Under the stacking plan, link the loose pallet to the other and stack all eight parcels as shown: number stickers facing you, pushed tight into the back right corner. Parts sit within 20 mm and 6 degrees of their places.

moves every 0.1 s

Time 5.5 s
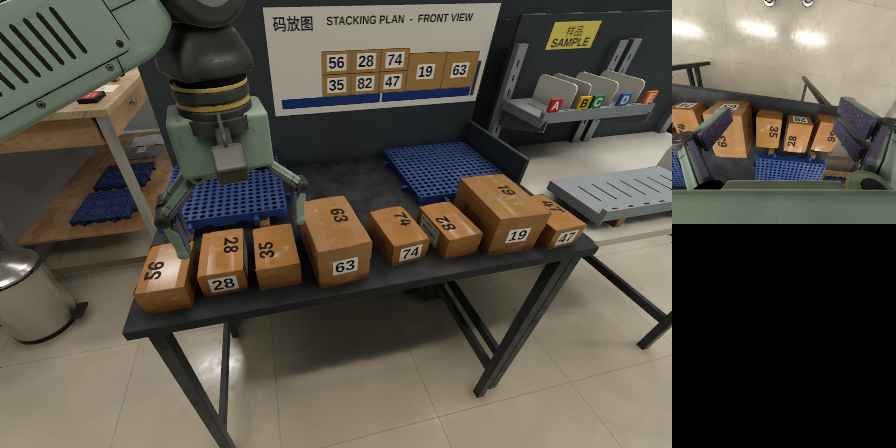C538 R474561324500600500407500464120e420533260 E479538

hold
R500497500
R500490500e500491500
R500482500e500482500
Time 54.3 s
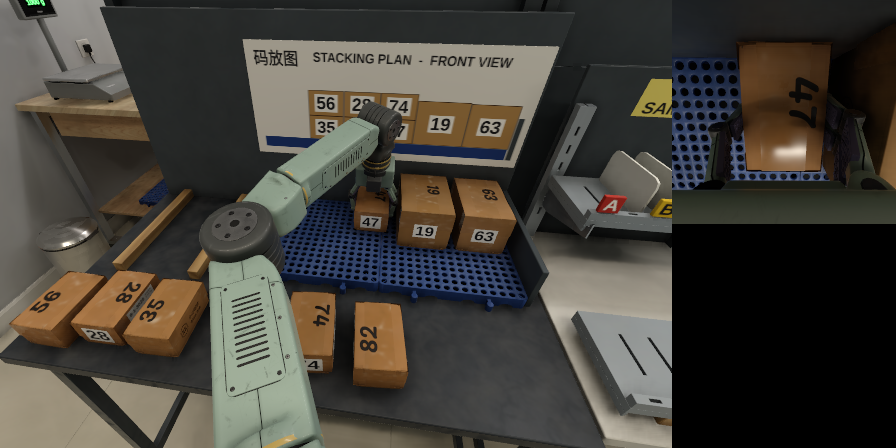C538 R524617421504597525599500486083e471572332 E499538

R500502501
hold
hold
hold
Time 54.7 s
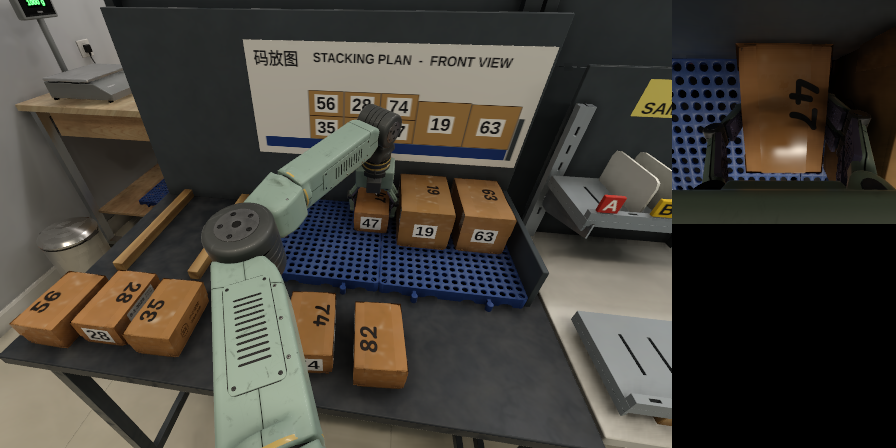C538 R524618421504597525599500486088e471573332 E499538

R499487494
R498473488
R498459484
R498454483
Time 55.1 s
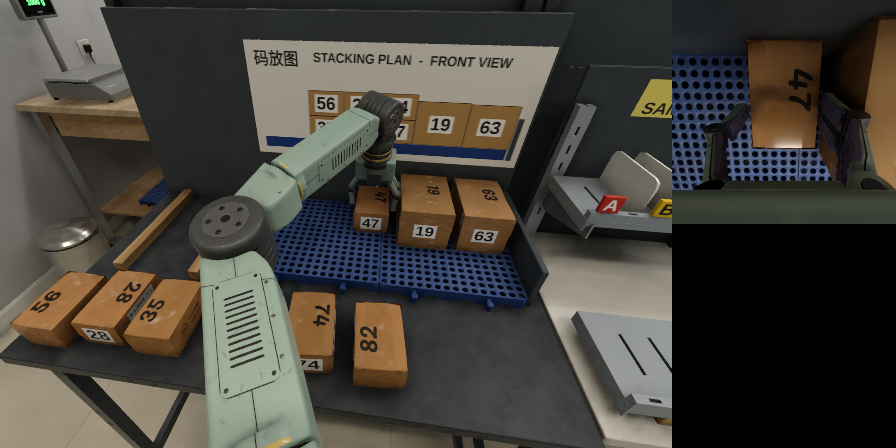C538 R524608417504597526599500486088e468568331 E499538

R498449485
R498448486
R498455488
R499468492
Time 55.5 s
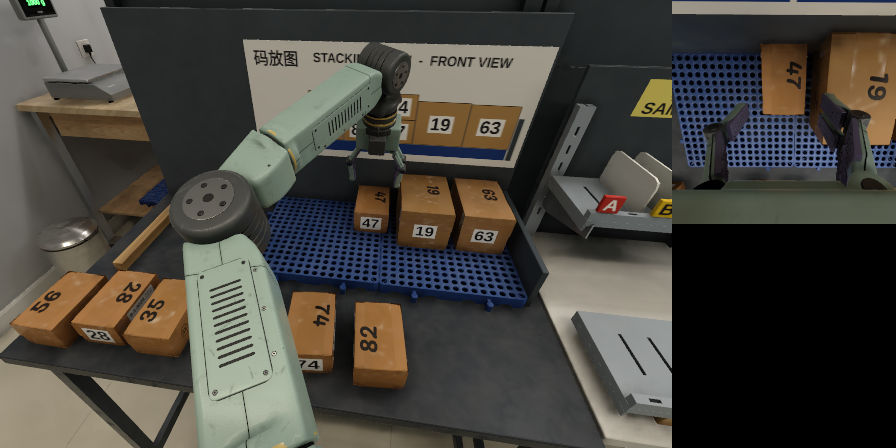C538 R523588411504597526599500486088e467558328 E499538

R499484496
R500494499
hold
hold
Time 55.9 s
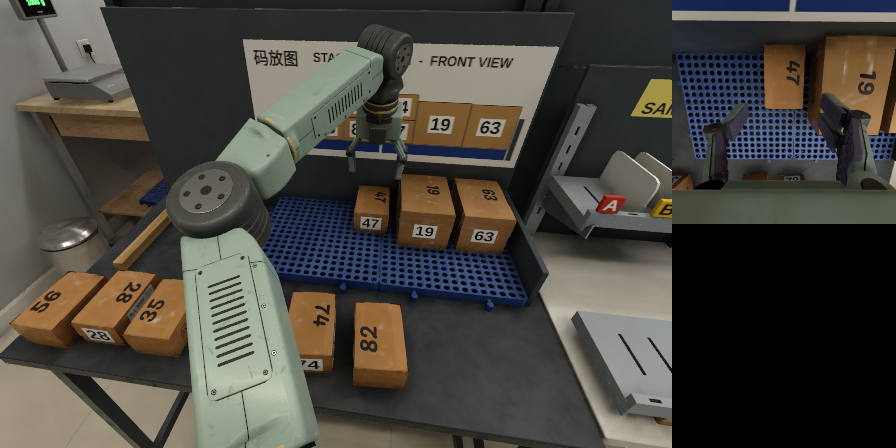C538 R523584410504597526599500486088e468555328 E499538

hold
B500505500
B499513500
B499522500
B498529500
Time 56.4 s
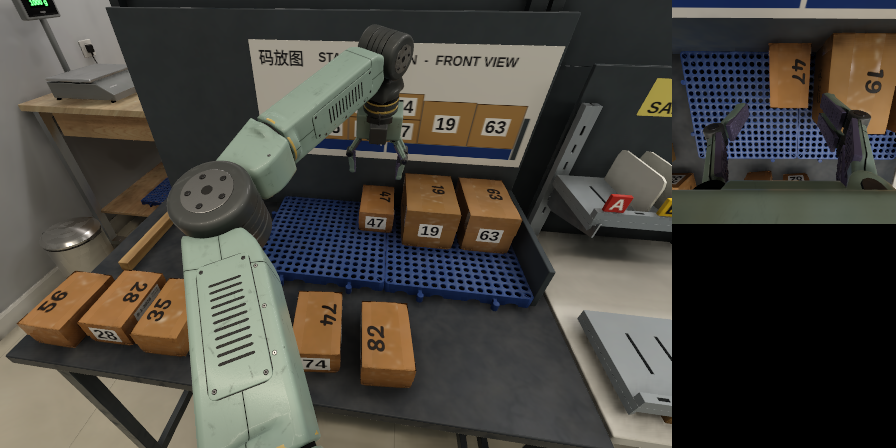C538 R523584410504597525599500486088e468555328 E499538

B498535500
B498539500
B499539500
B499536500
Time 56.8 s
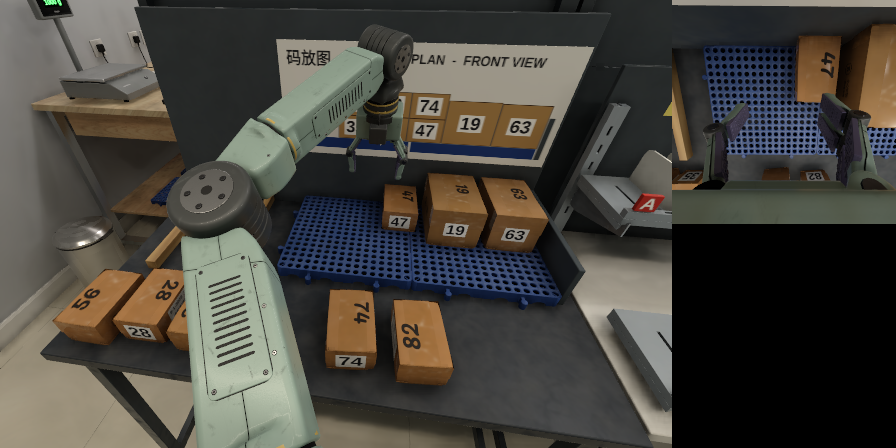C538 R523584410504597525599500486088e468555328 E499538

R502501500 B498532500
B498525500
B499517500
B500508500
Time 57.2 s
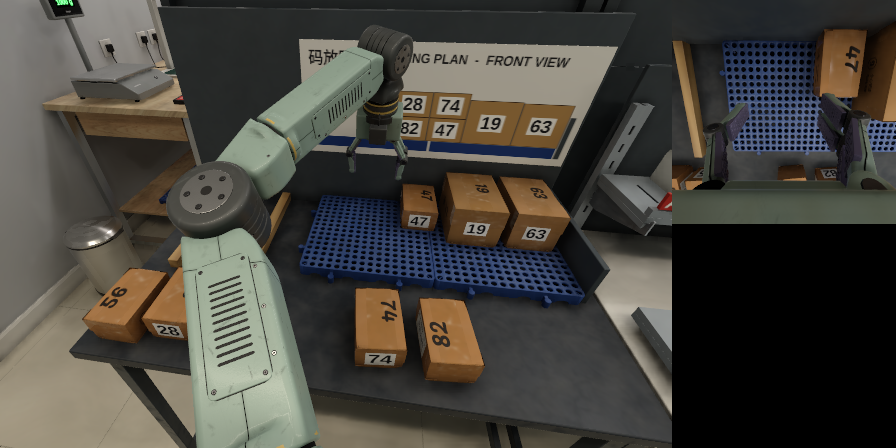C538 R523584410504597526599500486088e468555328 E499538

hold
hold
hold
hold
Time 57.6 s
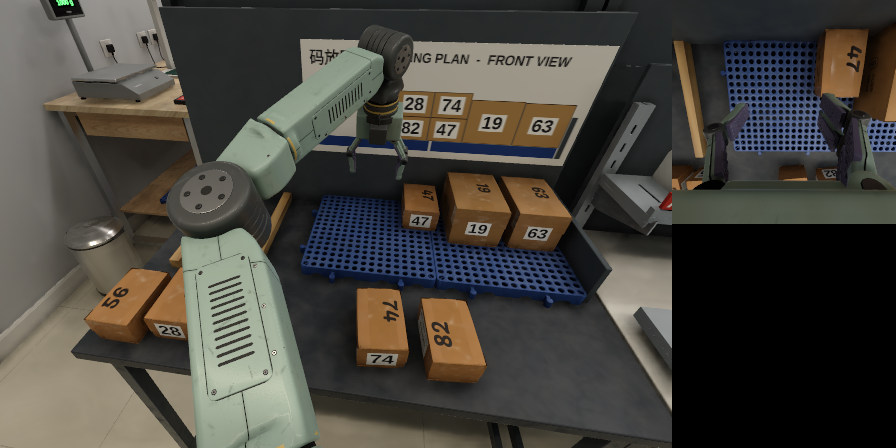C538 R523584410504597525599500486088e468555328 E499538

hold
hold
R492502493499500500500
R482505485497500500500
R468510474495500501500
